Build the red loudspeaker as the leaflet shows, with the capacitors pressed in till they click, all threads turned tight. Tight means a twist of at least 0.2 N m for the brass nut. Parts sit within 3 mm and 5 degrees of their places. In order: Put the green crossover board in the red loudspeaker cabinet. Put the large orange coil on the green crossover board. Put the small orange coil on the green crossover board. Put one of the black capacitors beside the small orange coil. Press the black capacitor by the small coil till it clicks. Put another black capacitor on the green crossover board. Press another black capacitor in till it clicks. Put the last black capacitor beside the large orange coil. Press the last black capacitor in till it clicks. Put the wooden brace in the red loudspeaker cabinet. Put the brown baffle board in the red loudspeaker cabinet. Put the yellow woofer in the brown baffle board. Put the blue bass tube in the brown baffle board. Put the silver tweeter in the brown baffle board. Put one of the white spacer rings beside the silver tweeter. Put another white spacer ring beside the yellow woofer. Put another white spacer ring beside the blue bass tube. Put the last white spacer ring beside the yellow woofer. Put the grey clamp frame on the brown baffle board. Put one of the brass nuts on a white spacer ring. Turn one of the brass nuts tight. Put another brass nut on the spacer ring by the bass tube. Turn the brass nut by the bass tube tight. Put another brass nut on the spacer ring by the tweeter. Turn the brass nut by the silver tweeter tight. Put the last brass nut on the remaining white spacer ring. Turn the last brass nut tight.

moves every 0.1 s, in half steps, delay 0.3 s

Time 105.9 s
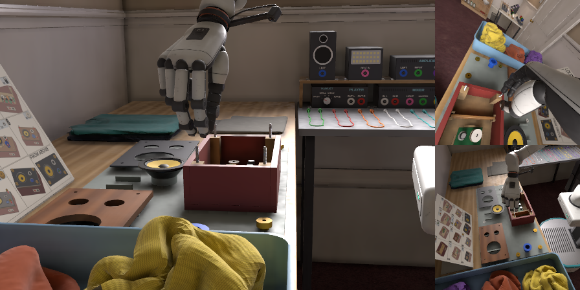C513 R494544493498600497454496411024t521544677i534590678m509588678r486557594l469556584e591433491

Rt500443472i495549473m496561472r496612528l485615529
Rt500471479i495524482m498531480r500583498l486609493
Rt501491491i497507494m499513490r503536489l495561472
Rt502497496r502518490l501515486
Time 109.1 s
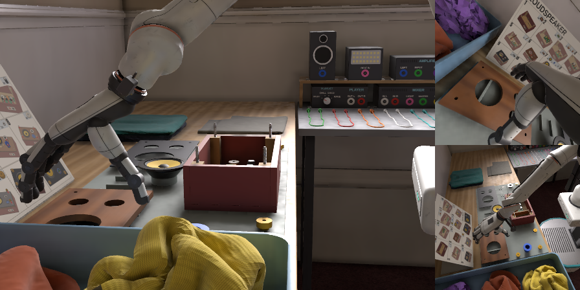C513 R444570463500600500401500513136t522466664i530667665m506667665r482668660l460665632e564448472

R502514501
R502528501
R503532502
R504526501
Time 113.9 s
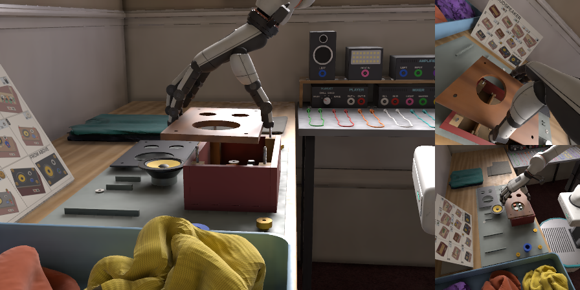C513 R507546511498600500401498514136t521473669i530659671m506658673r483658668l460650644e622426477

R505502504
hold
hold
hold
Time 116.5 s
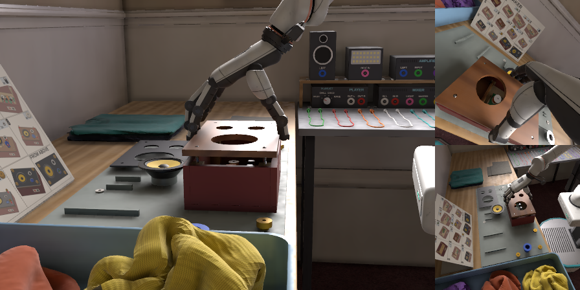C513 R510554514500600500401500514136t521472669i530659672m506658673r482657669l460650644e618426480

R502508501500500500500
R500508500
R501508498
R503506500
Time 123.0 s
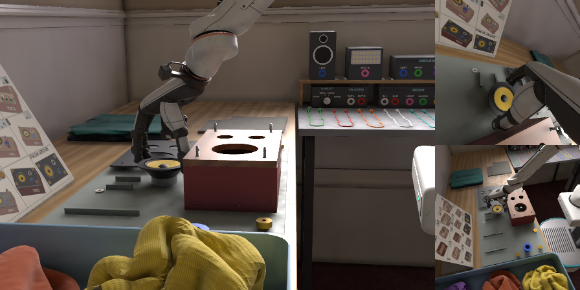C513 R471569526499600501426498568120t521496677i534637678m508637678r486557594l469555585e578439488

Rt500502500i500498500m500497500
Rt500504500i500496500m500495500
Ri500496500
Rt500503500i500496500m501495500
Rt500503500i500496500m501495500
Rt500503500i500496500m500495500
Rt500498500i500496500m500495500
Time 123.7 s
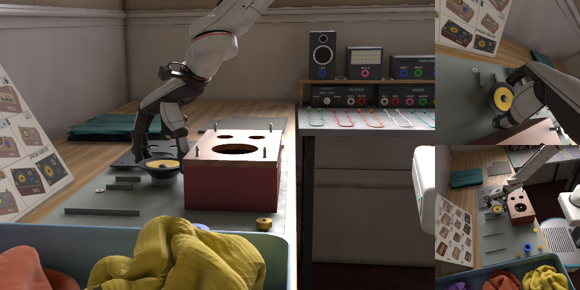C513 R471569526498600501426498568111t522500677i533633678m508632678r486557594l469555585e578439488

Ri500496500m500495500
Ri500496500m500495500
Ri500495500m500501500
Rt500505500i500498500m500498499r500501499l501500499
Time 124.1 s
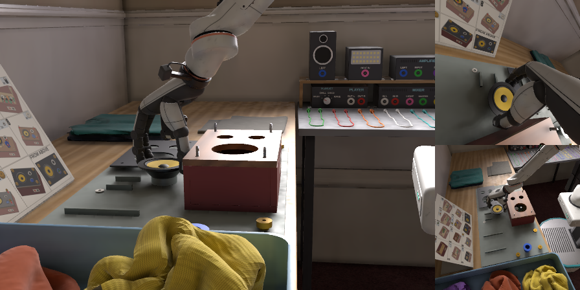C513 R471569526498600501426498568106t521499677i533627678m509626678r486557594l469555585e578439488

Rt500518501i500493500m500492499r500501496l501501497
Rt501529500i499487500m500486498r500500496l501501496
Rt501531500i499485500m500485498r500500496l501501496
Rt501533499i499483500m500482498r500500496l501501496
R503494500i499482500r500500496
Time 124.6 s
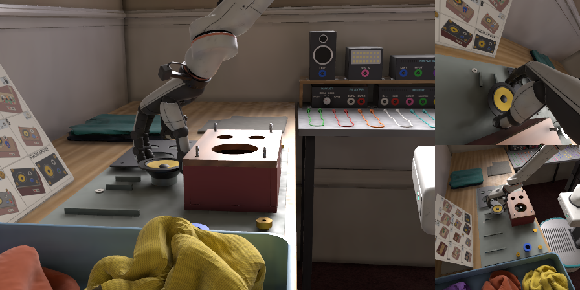C513 R471569526499600501426498568102t521502677i534625678m509624677r486557592l470556583e578439488

R503488500r500500496l500501497
R501464498r499501496l500500497
R504434498
R510408493i498484499r500501496l500501497
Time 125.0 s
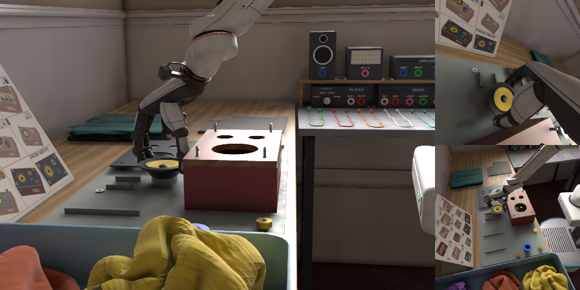C513 R471569526499600501426498568100t522502677i535624678m509623678r486557586l470557578e578439488

R521398485
R534402478
R547416470r499502498l500501498
R563440459
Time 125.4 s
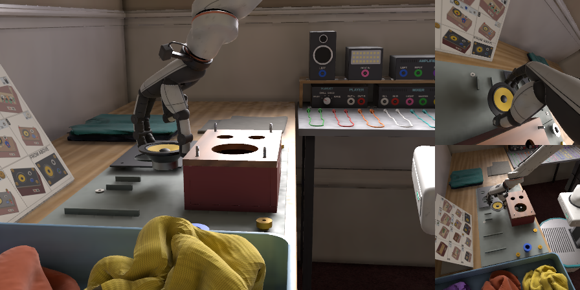C513 R473552525498600501426497568100t522502677i534624678m509623678r486558582l469558574e588434485

R574460450
R583480445r500502499
R587494443498502499500
R586506444
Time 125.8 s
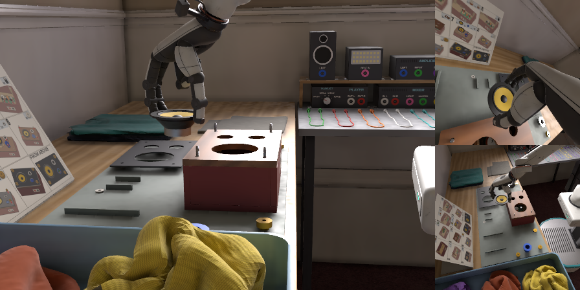C513 R484539518497600502426497568100t522502677i534624678m509623678r486560580l469559573e606428480

R577512450
R557522463
R539532474
R520540487
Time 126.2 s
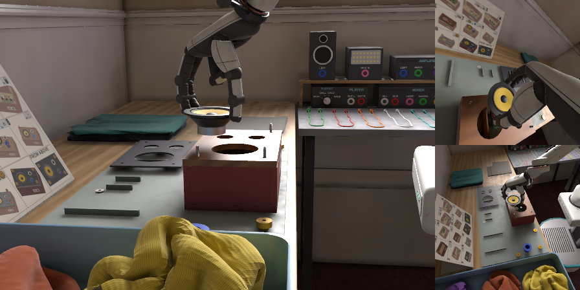C513 R502539506497600502427496568100t522502677i534624678m509623678r486561579l469559572e624426477

R507540498
R502526501
R500506500498500499500
hold
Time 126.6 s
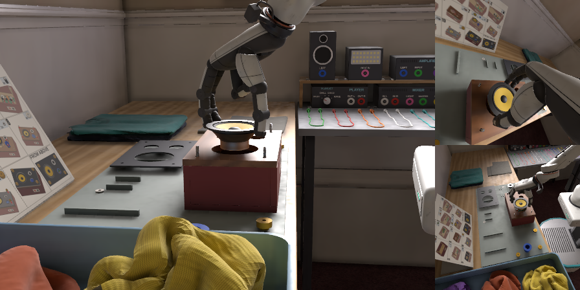C513 R509548501498600501427498568100t522502677i534624678m509623678r486561579l469559572e624426477

hold
hold
R502500501
R502504501502500501500
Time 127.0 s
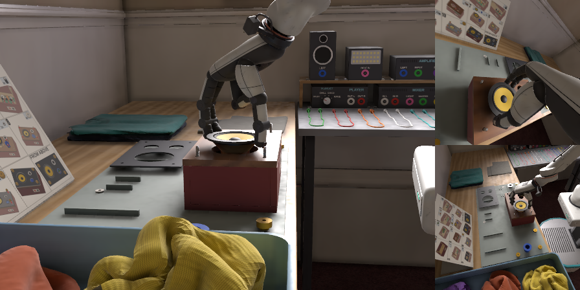C513 R509549501498600501427498568100t522502677i534624678m509623678r486561579l469559572e622426477

R503508500t502533499i497484499
R501506498
R500504500
R502502501
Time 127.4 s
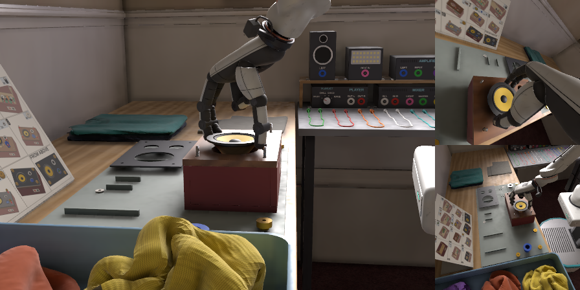C513 R509550501498600501427498568100t522502677i534624678m509623678r486561579l469559572e622426477

R502502501
hold
hold
hold
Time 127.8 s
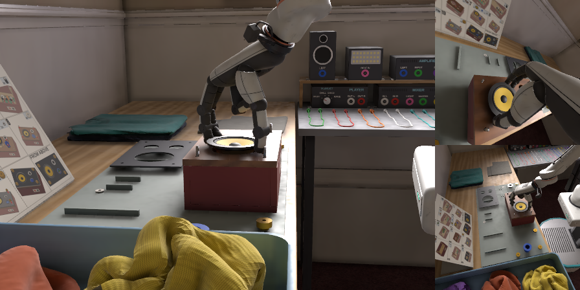C513 R509552501498600501427498568100t522502677i533624678m509623678r486561579l469559572e620426477

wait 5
Rt500517501i499492500m500492499
Rt500499500i500499500m500499500
Ri500501500m500501500
R503494500t500499500i500502500m500502500
R503494500t500497500i500506500m500506500r500499502l500499502
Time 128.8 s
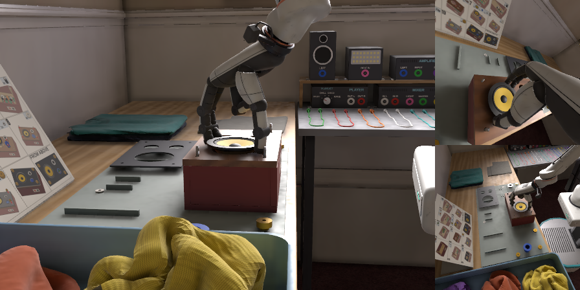C513 R508552501498600501427498568103t522500677i534624678m509623678r486561579l469559572e620426477

R502492501t500493500i500512500m500513500r500500505
R500476497t499495500m500511500r500498505l501497507
R499456492500502500500t499499500r500495506l501499504
R497454478500504500500t500502500i500501500r500496506l501498507
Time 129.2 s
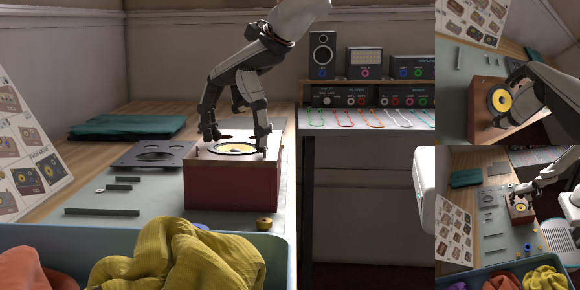C513 R509551501498600501427498568112t522497677i534630678m509630678r486560582l469559574e621426477

R493464462500506500500r500498505l501499506
R486484448500508500500t500501500
R482502440500508500500r500500503
R486516448498506499500l500500501
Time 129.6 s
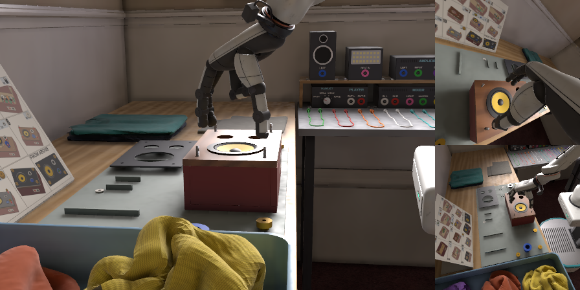C513 R508542496497600502429497570118t522496677i533636678m509636678r486556590l469556582e626426477

R492520464498504499500r500501502
R497512483r500501502
hold
hold
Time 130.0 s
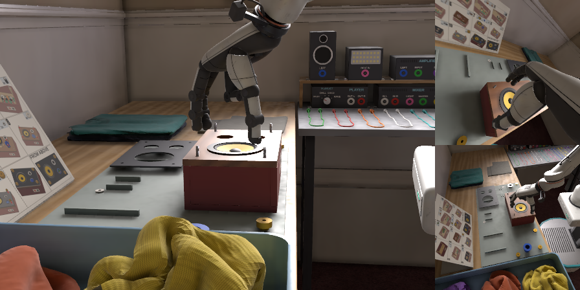C513 R504545484498600502433497574118t522496677i533636678m509636678r486557593l469556584e619426476

hold
R497490490500502500500t500502500i500497500m500497500
R495484476500504500500t500507500i500491500m500492500
R489486457500506500500t500511500i500488500m500488500
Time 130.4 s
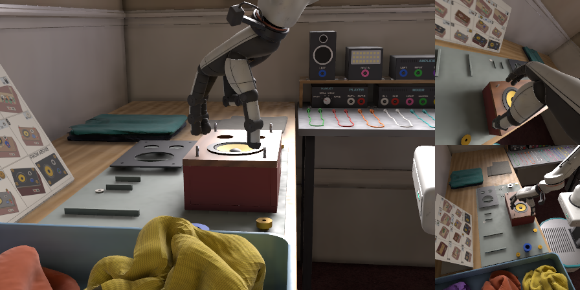C513 R504545484498600502433497574118t522496677i533636678m509636678r486557594l469556584e619426476

R487492443500508500500t500510500i500488500m500488500
R483500433498508499500t500510500i500488500m500488500
R481504429498510499500t500510500i500488500m500488500
R482508427498510499500t500509500i500488500m500488500
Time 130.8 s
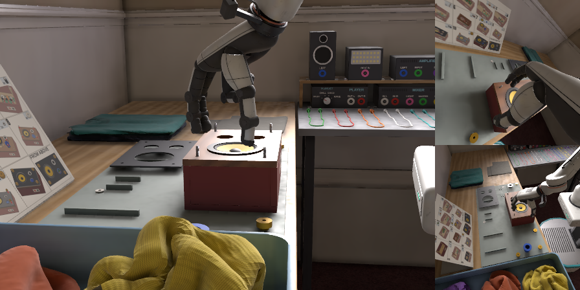C513 R502542473498600502437497578093t522508677i533622678m509623678r486557594l469556584e615427475

R484510428498510499500t500509500i500495500m500495500
R482512430497510500500t500509500i500495500m500495500
R481514429497508500500t500500499i500499500m500498500
R484518428498508499500t500503499i500495499m500495499r500500498l501500499
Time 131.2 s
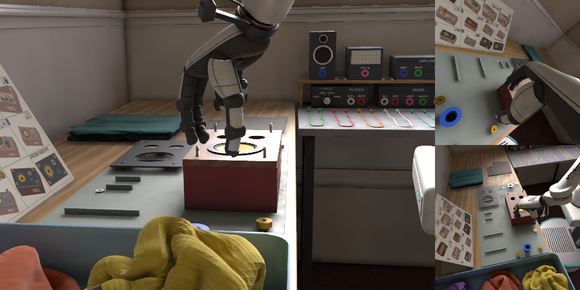C513 R498544457498600502444497583070t522519677i533610678m509611678r486557594l469556584e605428469

R484524431498508499500t499502500i500498500m500498500r499500500l501500501
R483532435497508500500t500503500i500499500l501500500
R486538442497508500500t500507500i500497500m500497500r500501498l500500498
R491542456497506500500t500501500i501500500m501500500r500500501l500500501
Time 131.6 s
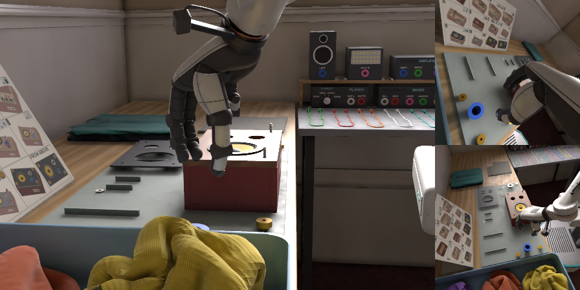C513 R494549440499600502450498586062t521523676i533606678m509607678r486557593l470556584e594433460

R493544470497504500500t500505500i500498500m500498500r500500499l500500499
R496538485t500499500i500502500m500502500r500500502l500500502
R499528494
R501514498r500500501
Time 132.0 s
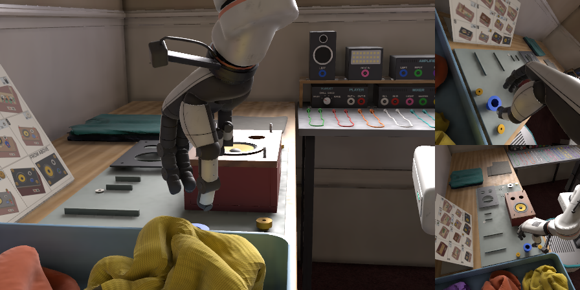C513 R491558432499600501454498589058t522526676i534605678m509606678r486557593l470556584e585438452

Rl501500500
R503498502500500500500
hold
R502500501
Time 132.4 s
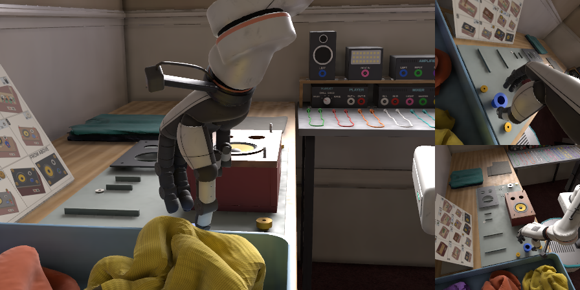C513 R491562431499600501454499589060t522526676i534607678m509607678r486557594l470556585e583440451

R502514501
R502528501
R502532501
R502524501
R502512501
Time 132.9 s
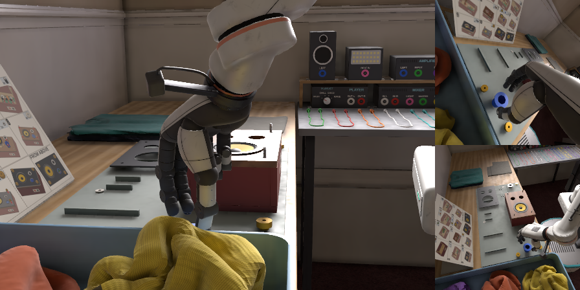C513 R491566431499600501454499589060t522526676i534607678m509607678r486557594l470556585e582441450

R502502501
hold
hold
hold
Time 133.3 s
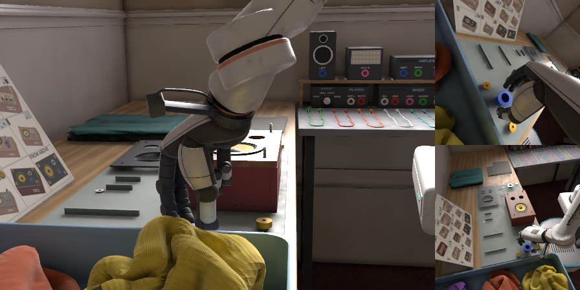C513 R491569431499600501454499589060t522526676i534607678m509607678r486557594l470556585e581442449

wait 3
Rt500505500i500496500m500495500
hold
Ri500496500
Rt500504500i500496500m500495500
Ri500496500
Rt500503500i500496500m500495500
Rt500504500i500496500m500495500
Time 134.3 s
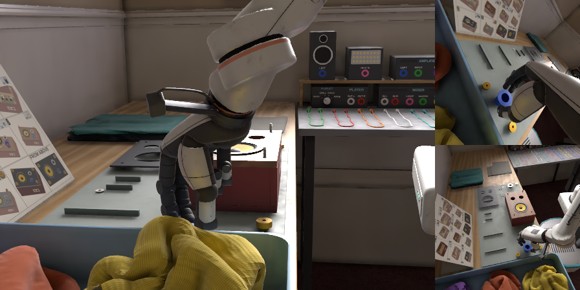C513 R491569431499600501454499589049t522531676i534602678m509602678r486557594l470556585e581442449

Rt500499500i500500501m500501500
Rt500508499i500498500m500497499r500500498l500500499
Rt501516496i499494498m500494497r500500496l500500496
Rt501523494i499490497m500489496r500500496l501500496
Rt501521495r500500496l501501496
R502496501t501521495i499489498m500488497r500500496l501501496
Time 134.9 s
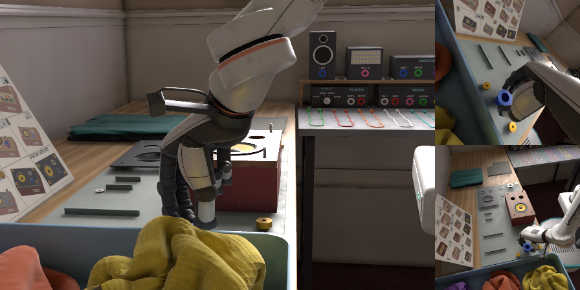C513 R491569431499600501454499589044t522533677i534599678m509598678r486557593l470556584e581442449

R502492501r500500496
R502476504i498490498r500501496l500501497
R504452508m499488496r500501496l500501497
R507428520
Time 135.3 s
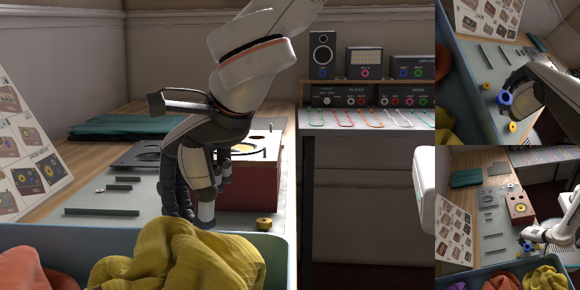C513 R491569431499600501454499589041t522535676i534597678m509598678r486557587l470557579e581442449

R513416537r500501496l500501497
R520420554
R525430571
R528444583r499502498l500501499
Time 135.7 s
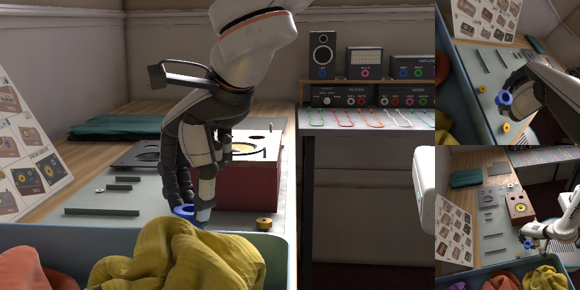C513 R492557434499600501454499589041t522535676i534597678m509597678r486558583l470558575e588436455

R529456591
R531468595503502500500
R533476599
R534482602
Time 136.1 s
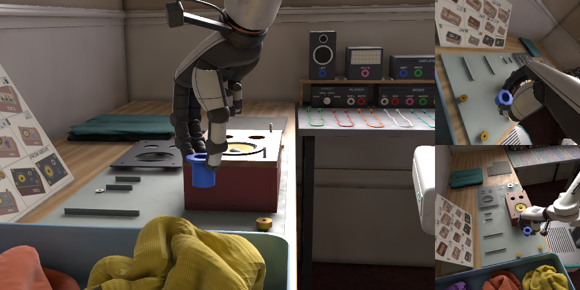C513 R497543450499600500454499589041t522535676i534597678m508597678r486559580l469559573e601430466

R534488602
R534492602
R534494602
R535496603
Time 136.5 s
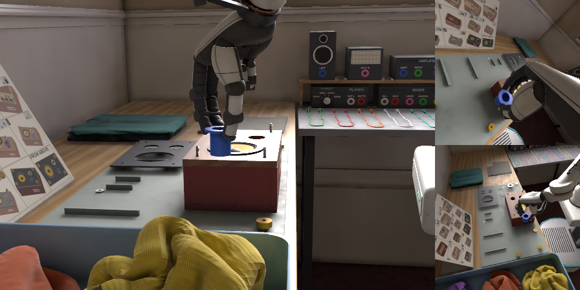C513 R504538471499600500454499589041t522535676i534597678m508597678r486560580l469560573e614427474

R535498601
R534500602502502501500
R533504604
R533508599503502500500
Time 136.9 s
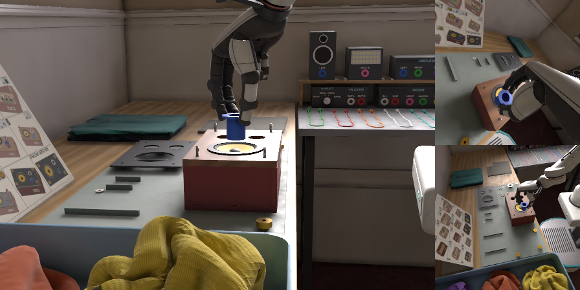C513 R512537496499600500454499589041t522535676i534597678m508597678r486560580l469560573e625426477

R531512593
R526520576
R516526552
R509524529
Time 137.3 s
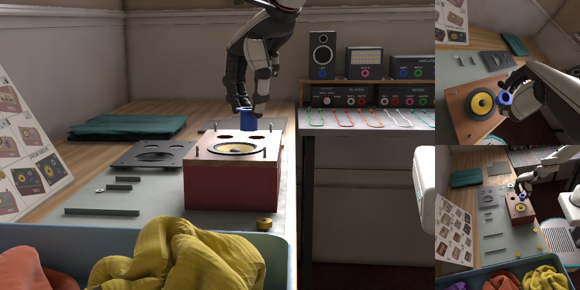C513 R519539518499600500454500589041t522535676i534597678m508597678r486560580l469560573e630426476

R504512511
hold
hold
hold
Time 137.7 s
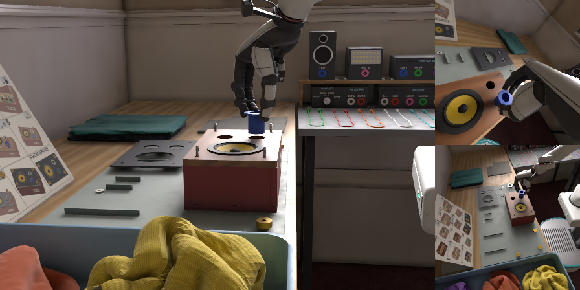C513 R521543526499600501455499589041t522535676i534597678m508597678r486560580l469560573e628426476

hold
R499502502
hold
hold
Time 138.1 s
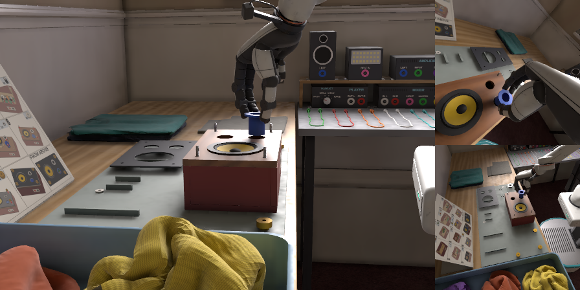C513 R521543526499600501455498589041t522535676i534597678m508597678r486560580l469560573e628426476

hold
hold
R501500498
R501504498503500500500
R501506498
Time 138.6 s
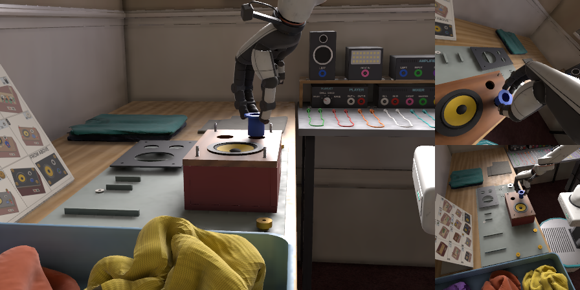C513 R521543526499600501455498589041t522535676i534597678m508597678r486560580l469560573e628426476

R501506498
R500504500
R500504500
R502506501
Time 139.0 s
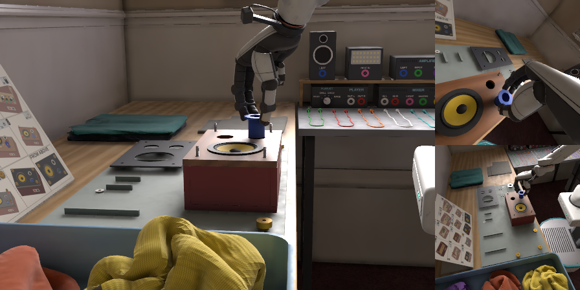C513 R521544525499600503455497589041t522535676i534597678m508597678r486560580l469560573e627426476

R502506501
R502508501
R501510498
R500510500
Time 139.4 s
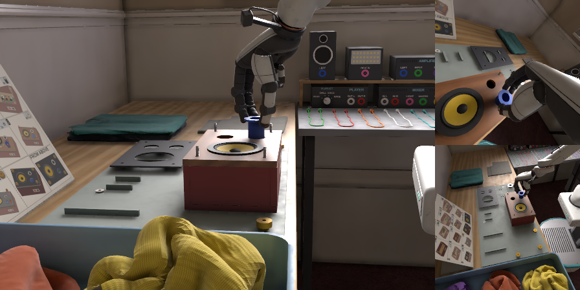C513 R521546526499600503455497589041t522535676i534597678m508597678r486560580l469560573e626426476

R500510500
R502510501
R502510501
R502510501
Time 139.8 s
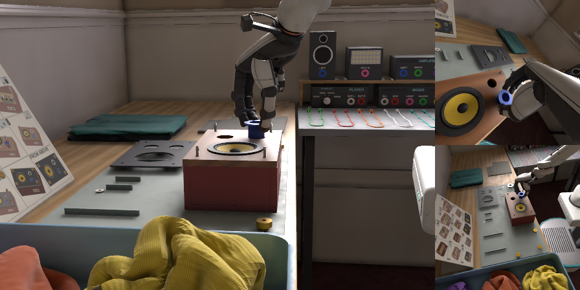C513 R521548525499600503455497589041t522535676i534597678m508597678r486560580l469560573e624426477

R500510500
R500510500
R502510501
R502506501
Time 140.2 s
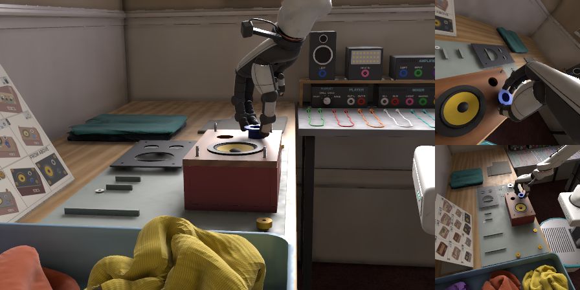C513 R521551525499600502455497589041t522535676i534597678m508597678r486560580l469560573e623426477

R502500501
hold
hold
hold
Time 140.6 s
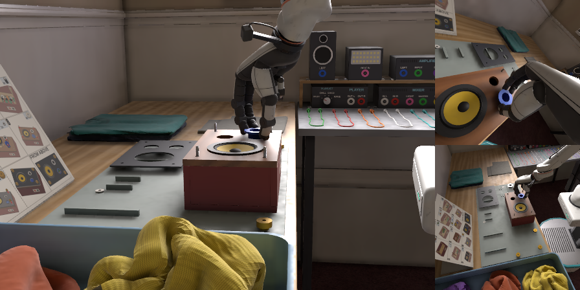C513 R521552526499600502455498589041t522535676i534597678m508597678r486560580l469560573e622426477

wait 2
R501498498t501517496i499491498m500490497r500501499
Rt500507499i500496499m500496499r500501500
R500496500t500499500i500501500m500501500r500499500
Rt500499500r500499500
R502496501t500499500i500502500m500502500
R500494503500502500500t500499500i500502500m500502500
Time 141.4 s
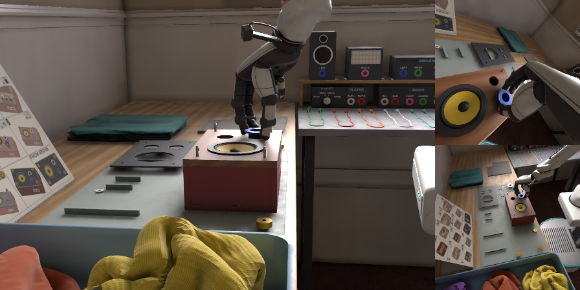C513 R521551525499600503455497589044t521533676i534598678m509599678r486560580l469560573e622426477

R502482511500506500500t500496500i500505500m500505500r500500501l500500501
R501470526500510500500t500493500i500507500m500507500r500497504l500500504
R503472550500520500500t500494500r500498508l501497507
R505484571498528499500r500499506l502495506
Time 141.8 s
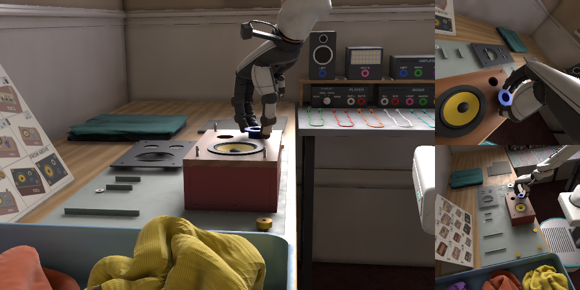C513 R521550526499600503457497590048t521532676i534601678m509601678r486559580l469560573e623426477

R504496582498532499500r500500504l501497506
R504500585500534500500r500500503l501498504
R504504585502536501500r500500503
R503508587503536500500r500500503l501500502
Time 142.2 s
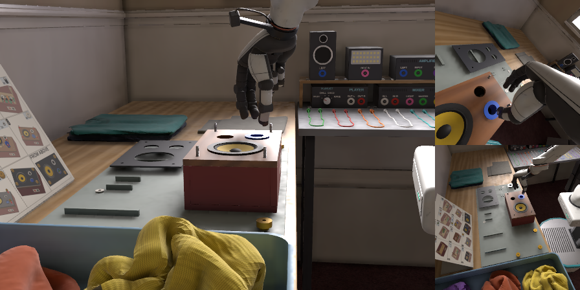C513 R522546543500600501477499597060t521526676i534607678m509607678r486557588l470555581e618426479

R503512587503536500500r500500503l500501502
R503514587503536500500r500500503
R504516585503534500500
R504520585503534500500
